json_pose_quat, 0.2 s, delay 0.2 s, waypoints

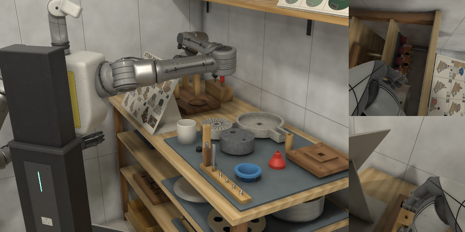R 633 -229 945, -20 21 -96, 72 70 1, 23, tips 15 30 134, 26 68 135, 7 70 135, -11 46 61. L 295 62 749, 20 -85 49, -84 11 53, 104, tips 9 10 133, 25 -112 135, 6 -113 135, -11 -113 131. Base. Camera -1194 -910 1520, 87 33 -37, 34 -94 -3
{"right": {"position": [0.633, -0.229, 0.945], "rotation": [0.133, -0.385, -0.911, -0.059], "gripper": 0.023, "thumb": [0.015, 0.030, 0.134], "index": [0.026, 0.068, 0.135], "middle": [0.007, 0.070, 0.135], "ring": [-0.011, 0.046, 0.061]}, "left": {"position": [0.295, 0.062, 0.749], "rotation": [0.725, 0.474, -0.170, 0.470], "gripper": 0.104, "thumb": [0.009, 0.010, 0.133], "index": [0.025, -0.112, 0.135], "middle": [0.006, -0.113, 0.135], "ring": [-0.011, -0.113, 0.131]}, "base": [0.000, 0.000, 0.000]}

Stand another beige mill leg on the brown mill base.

{"right": {"position": [0.633, -0.230, 0.941], "rotation": [0.133, -0.379, -0.914, -0.057], "gripper": 0.008, "thumb": [0.011, 0.052, 0.127], "index": [0.024, 0.057, 0.132], "middle": [0.006, 0.061, 0.132]}, "left": {"rotation": [0.726, 0.472, -0.170, 0.471]}}
